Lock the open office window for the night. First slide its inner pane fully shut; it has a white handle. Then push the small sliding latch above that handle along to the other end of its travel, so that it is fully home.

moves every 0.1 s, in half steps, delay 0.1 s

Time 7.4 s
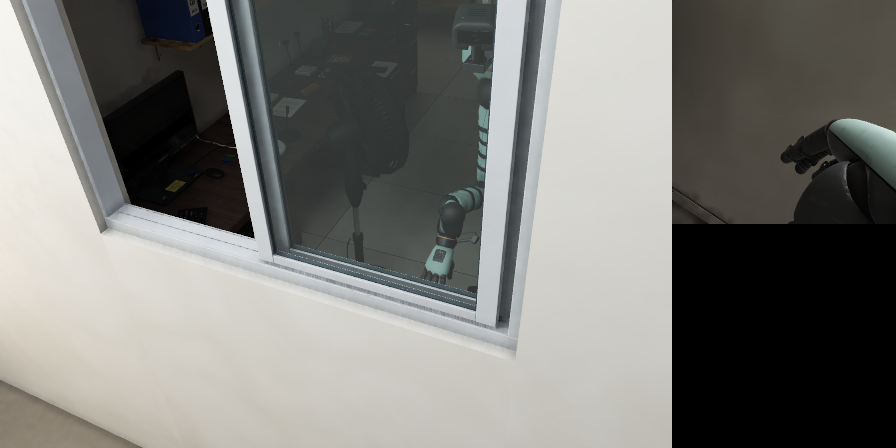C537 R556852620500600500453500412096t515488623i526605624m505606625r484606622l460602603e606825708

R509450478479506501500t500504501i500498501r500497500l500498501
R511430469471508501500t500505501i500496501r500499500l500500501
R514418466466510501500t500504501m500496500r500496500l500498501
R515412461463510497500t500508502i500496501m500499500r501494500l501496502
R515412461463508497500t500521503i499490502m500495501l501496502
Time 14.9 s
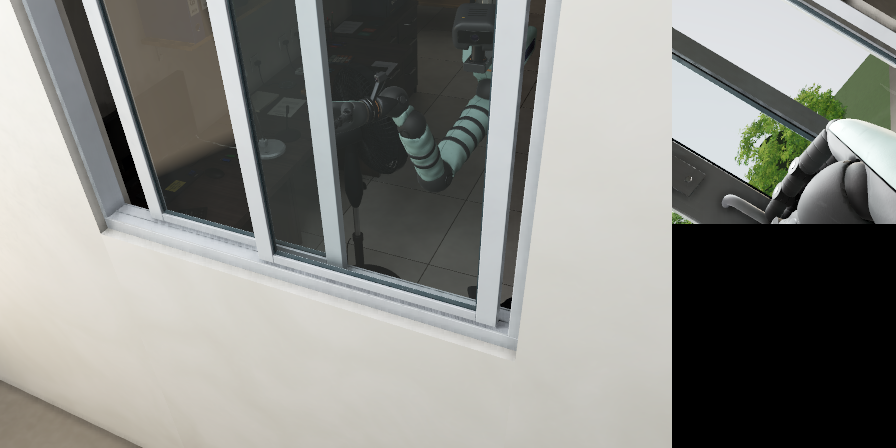C537 R479673570476485404403500524001t513530625i520543621m505548622r489547621l471550609e548755635

R402506541
R418506533t505532488i500497499
R434506524501502497500t504527491i500499500m500502501r500499499
R456506513t503521493i500501500m500502501
R470506506t502515496i500503502m500503502r500499499
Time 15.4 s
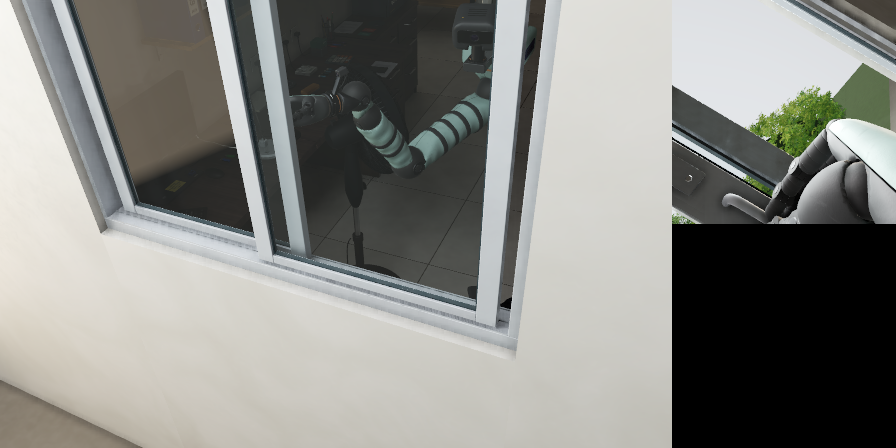C537 R457673582476485404403500524001t514530625i520544622m505549623r489548622l471550609e532753651

R476504504t502512497i500504502m500504502r500499500
R476504504
R477504506t501516496
R479504507t502518496m500500499
R484504503t502519495i500499499m500499499
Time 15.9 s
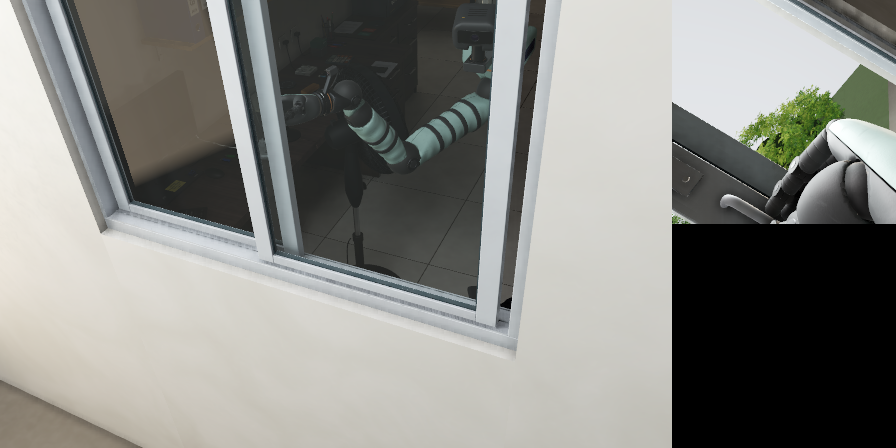C537 R453673584476486404403500524008t514528626i520548624m505553625r489548621l471550609e529751654

R488504502t502520494i500498499
Rt502522494m500499500
Rt502523494i500498500r500499499
R490504501
R496504499t502518495i500503500m500502500r500504500l499504500
R501504497t501509497i501513502m500508501r499508500l498509500
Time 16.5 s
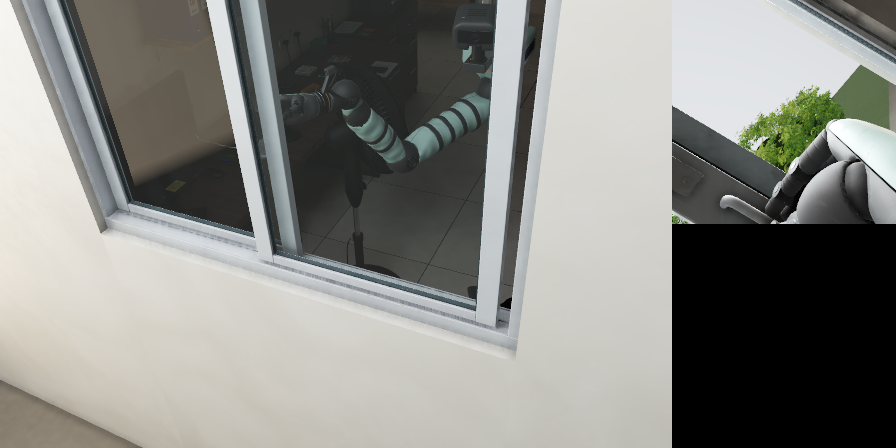C537 R452673584476486404403500524006t514527626i520546624m505552624r489547621l471550609e529751654

R505504496t501502498i502519503m500512501r499512501l497512500
R505502496t501499499i501515501r499514501l498509500
R506502498l499506500
R506498498l499505500
R506488500
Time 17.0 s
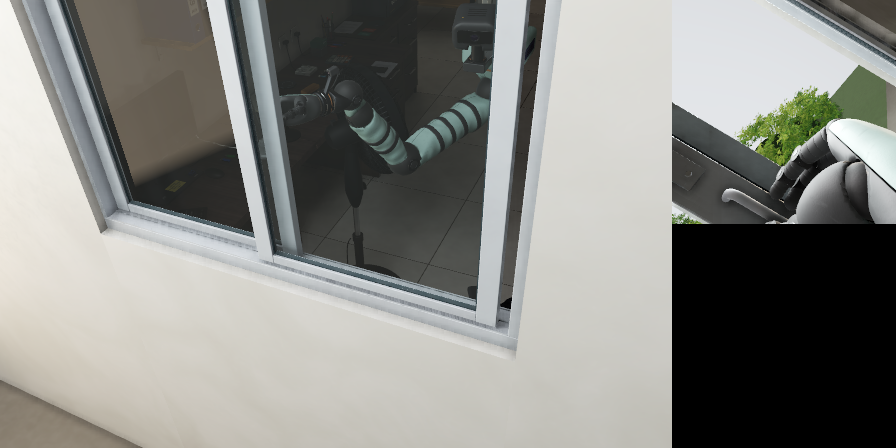C537 R454673583475486404403500525019t515529624i522564625m505564625r488563622l469562609e530752653

R505474503
R504456505504500499500
R501440504510500499500
R501430502514502497500
R502428499515502495500
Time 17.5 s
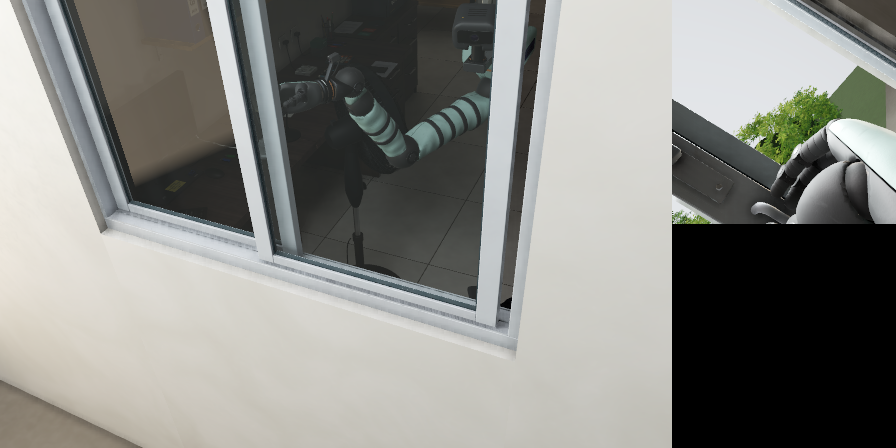C537 R455664584475489404403500525020t515529624i522565625m505564625r488564622l468566609e528743652

R506436492511502496500
R509448489506502500500
R512458485
R509464489
R506470492
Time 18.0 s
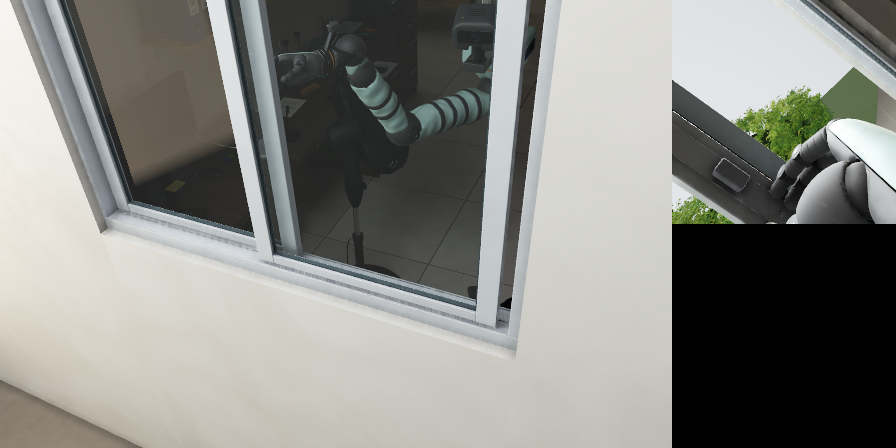C537 R456648582474498404404500526020t515529624i522565625m505564625r488564622l468566609e530723649

R501472497
R500474500
R500474500
R501472502i500500501
R501474502
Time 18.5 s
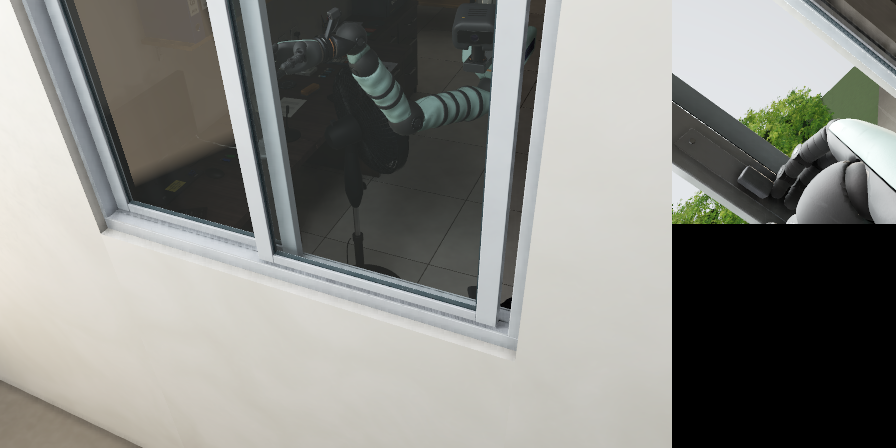C537 R457640580474498404404500526020t515529624i522564625m505564625r488564622l468566609e532715649

R500476500
R500478500i500499500
hold
R500496500
R502496499500500500500
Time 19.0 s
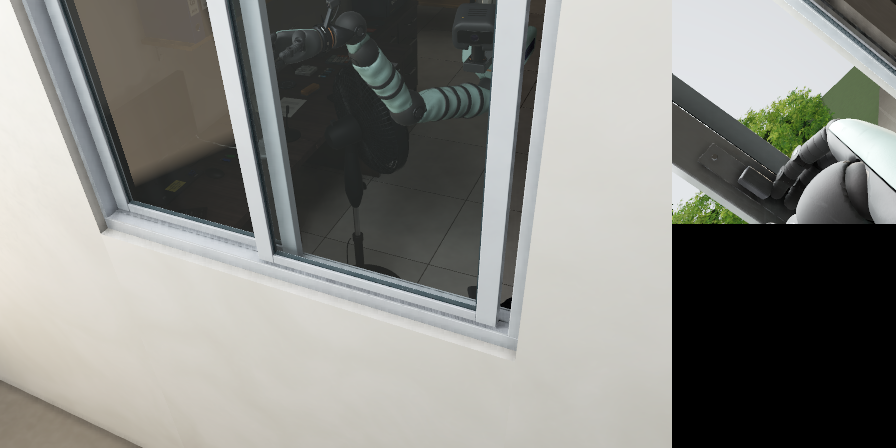C537 R457635581474498404404500526020t515529624i522564626m505564625r488564622l468566609e533708649

hold
R501498502
R505508509
R511520522498500501500t500498500i500502499m500502500r500502500l500502500
R518536542491502503500t500495500i501506499m500506500r499506500l499505500
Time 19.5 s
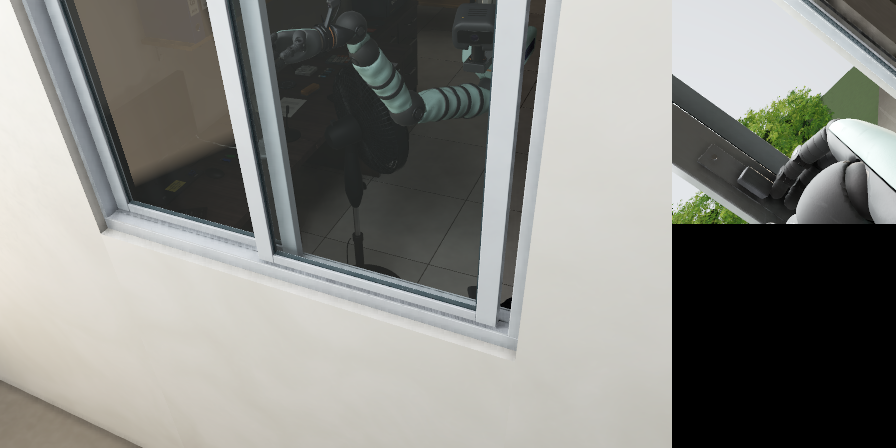C537 R458635581474498404404500526020t515529624i522564626m505564625r488564622l468566609e532710649

R526548559483504506500t500492500i501509500m500509500r499509500l498508500
R535554566477504506500t500490500i501511500m500511500r499511500l498510500
R538554570475504506500t500489500i501511500m500511500r499511500l498510500
R535554568475506508500t500488500i501511500m500511500r499511500l498511500
R532548563475506506500t500490500i501509500m500509500r499509500l498509500
